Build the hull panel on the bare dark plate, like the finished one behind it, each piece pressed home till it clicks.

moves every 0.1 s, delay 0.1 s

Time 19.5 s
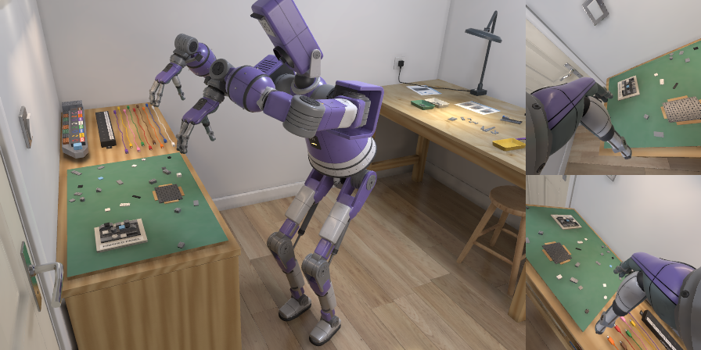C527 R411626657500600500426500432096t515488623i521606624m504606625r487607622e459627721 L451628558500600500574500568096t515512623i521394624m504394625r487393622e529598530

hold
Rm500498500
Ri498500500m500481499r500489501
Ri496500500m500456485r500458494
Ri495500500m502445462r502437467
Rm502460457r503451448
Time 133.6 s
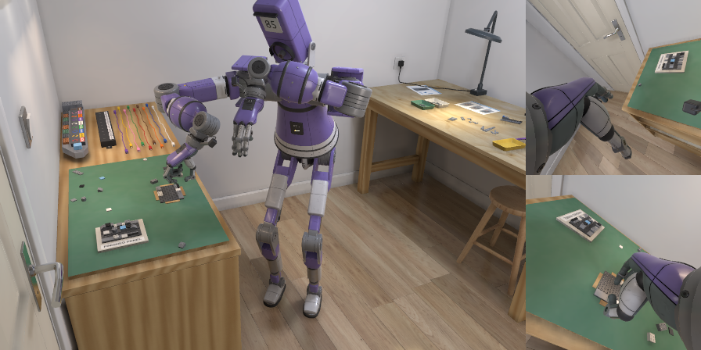C527 R431675580500600500406500465012t517528606i517566608m506543574r490540566e412622651 L487628554500600500531500595096t515512623i521394624m504394625r487393622e568598568

B506505496
B511509493
B516512490
B521516487
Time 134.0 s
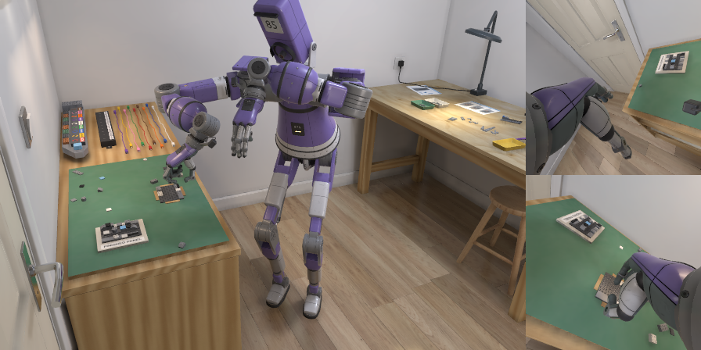C527 R432675578500600500406500466012t517528606i517566608m506543574r490540566e412622649 L487628552500600500532500595096t515512623i521394624m504394625r487393622e568598565

B525520484
B530523481
B533526479
B536528477
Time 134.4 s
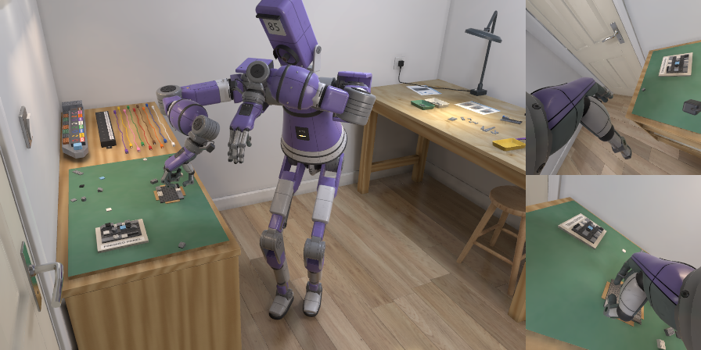C527 R432675570500600500404500471012t517528606i517566608m506543574r490540566e415622643 L485628541500600500537500593096t515512623i521394624m504394625r487393622e567598552

B540531475
B543533473
B546536471
B547537470
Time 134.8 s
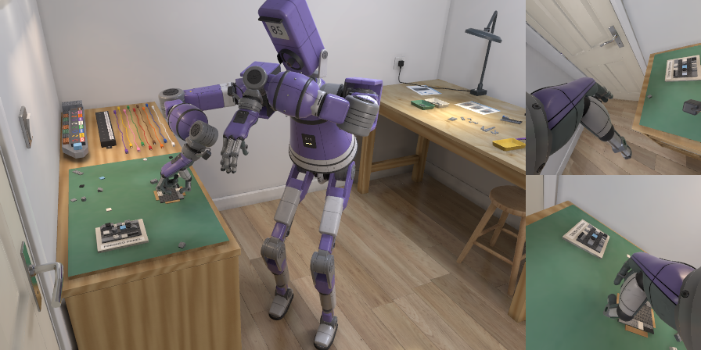C527 R431675558500600500403500478012t517528606i517566608m506543574r490540566e420622632 L482628525500600500544500590096t515512623i521394624m504394625r487393622e565598531

B549538469
B550538469
B550538469
B552539467
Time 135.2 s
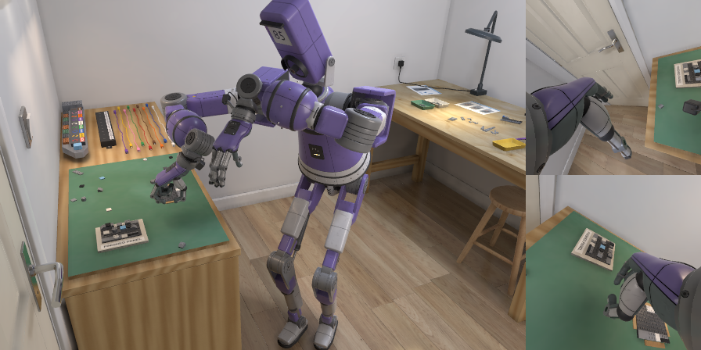C527 R429675544500600500401500486012t517528606i517566608m506543574r490540566e424622619 L477628506500600500551500586096t515512623i521394624m504394625r487393622e560598505

B552539467
B550539468
B549538469
B547536471
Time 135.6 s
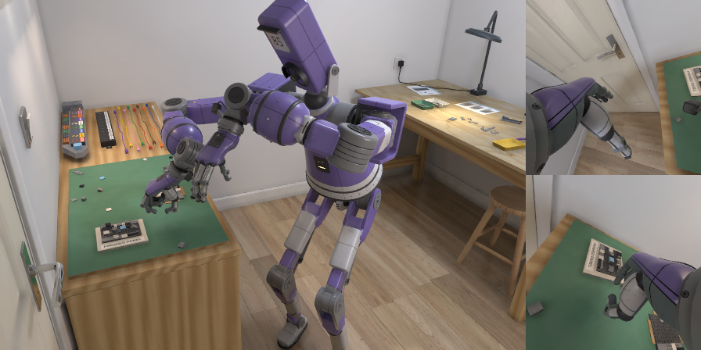C527 R425675529500600500400500496012t517528606i517566608m506543574r490540566e428622604 L470628487500600500559500581096t515512623i521394624m504394625r487393622e552598478

B547536471
B544534473
B540531474
B537529476
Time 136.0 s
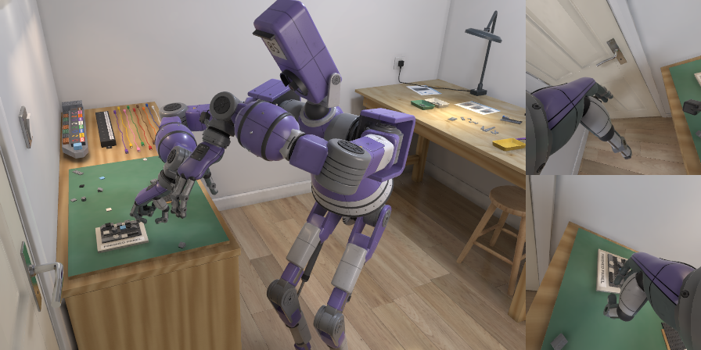C527 R421675516500600500400500504012t517528606i517566608m506543574r490540566e430622591 L462628470500600500566500576096t515512623i521394624m504394625r487393622e543598455

B534527478
B530524481
B526520484
B521517487
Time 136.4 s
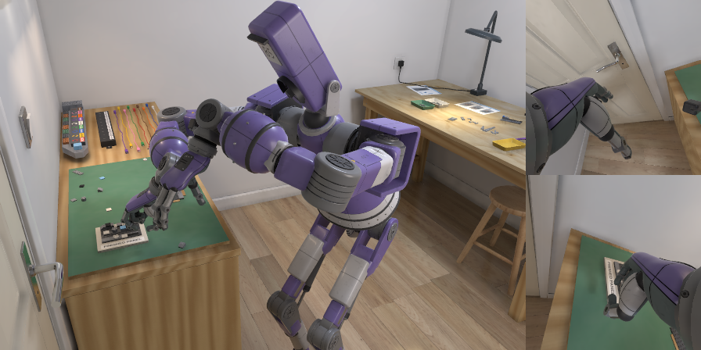C527 R417675507500600500400500510012t517528606i517566608m506543574r490540566e430622581 L455628459500600500570500571096t515512623i521394624m504394625r487393622e535598438

B517513489
B512509492
B507506495
hold
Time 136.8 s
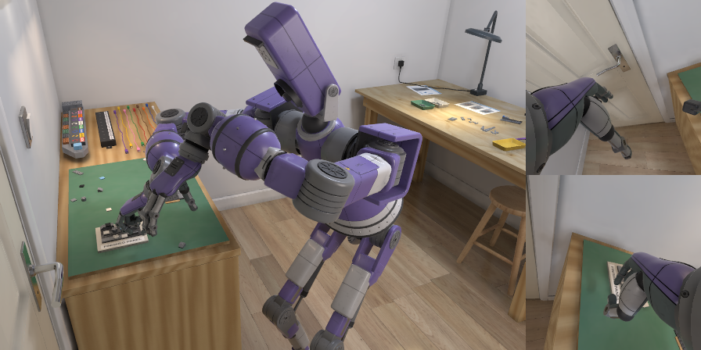C527 R415675503500600500401500513012t517528606i517566608m506543574r490540566e430622575 L452628454500600500572500569096t515512623i521394624m504394625r487393622e530598429

hold
hold
hold
hold
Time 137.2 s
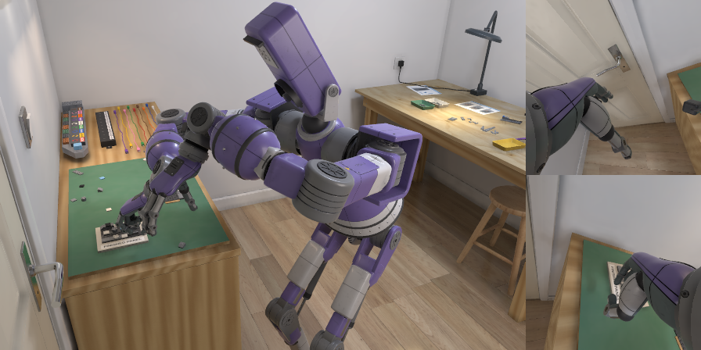C527 R415675503500600500401500513012t517528606i517566608m506543574r490540566e431622575 L452628454500600500572500569096t515512623i521394624m504394625r487393622e530598428

hold
hold
R499500501
R495500505500501500500
R490501510500502500500
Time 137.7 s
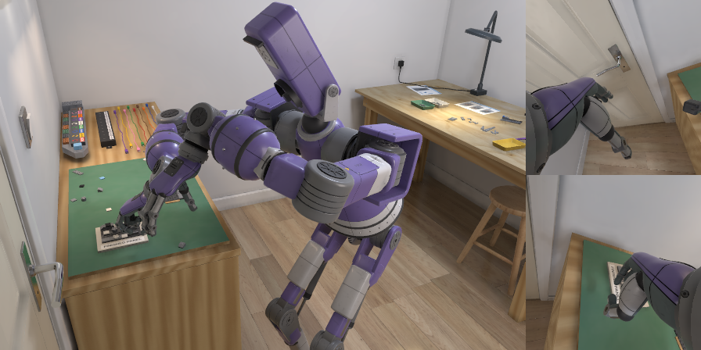C527 R415675503500600500401500513012t517528606i517566608m506543574r490540566e431622575 L452628454500600500572500569096t515512623i521394624m504394625r487393622e530598428

R481502519500504500500
R473502528500506500500
R465502535500508500500
R462503539500509500500
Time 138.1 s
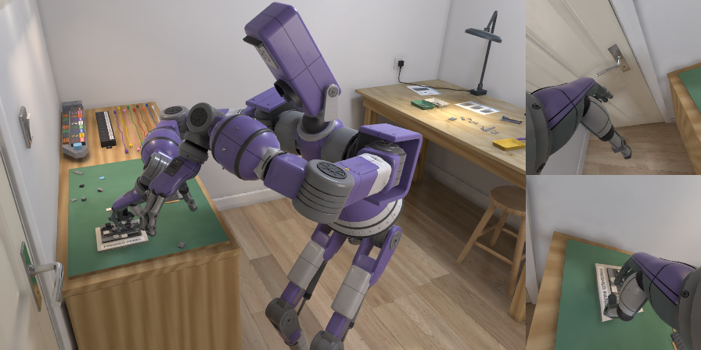C527 R406675512500600500402500520012t517528606i517566608m506543574r490540566e432621581 L452628454500600500572500569096t515512623i521394624m504394625r487393622e530598428

R459504542500510500500
R458503543500510500500e509494523
R458503542500509501500e507493517
R458503543500510501500
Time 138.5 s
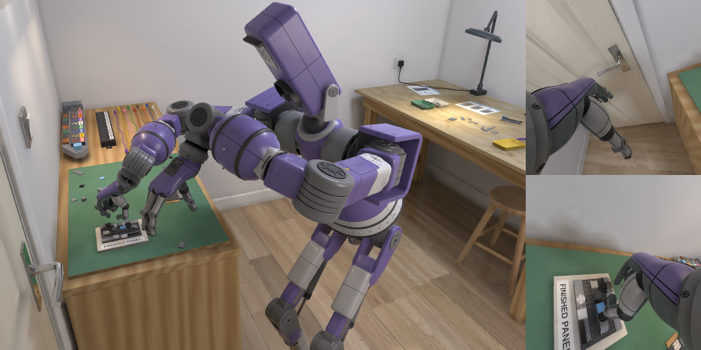C527 R389677529501600500406501533012t517528606i517566608m506543574r490540566e436620591 L452628454500600500572500569096t515512623i521394624m504394625r487393622e530598428

R459504542500510500500
R459503542500509500500
R459503541500509501500
R459503541500509501500
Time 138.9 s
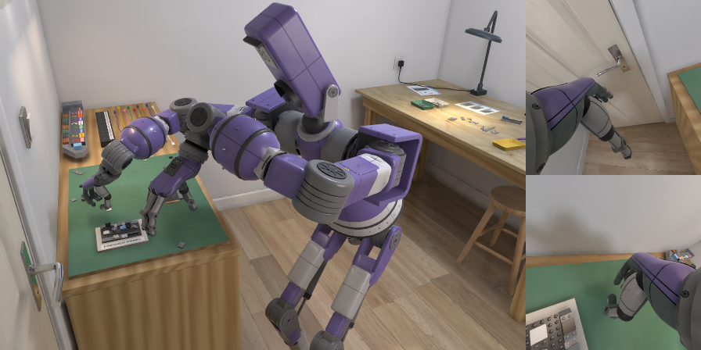C527 R371678546501600500411501545012t517528606i517566608m506543574r490540566e437619596 L452628454500600500572500569096t515512623i521394624m504394625r487393622e530598428

R458503542500510501500
R459503541500510501500
R462505538501509500500e492501482
R466506534501507500500
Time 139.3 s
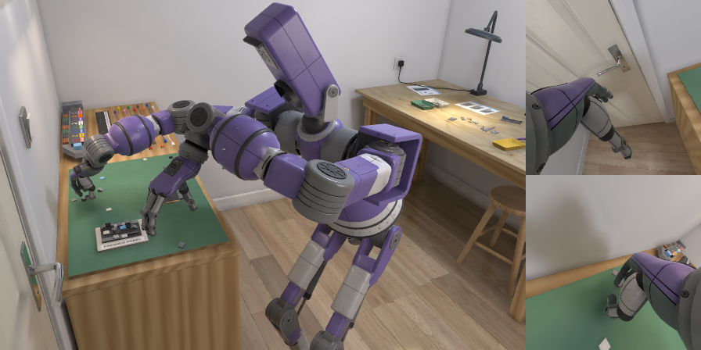C527 R354680563501600499418501557012t517528606i517566608m506543574r490540566e436620593 L452628454500600500572500569096t515512623i521394624m504394625r487393622e530598428

R473506526500506501500
R481508518500504501500
R489507509
R496506503501501501500
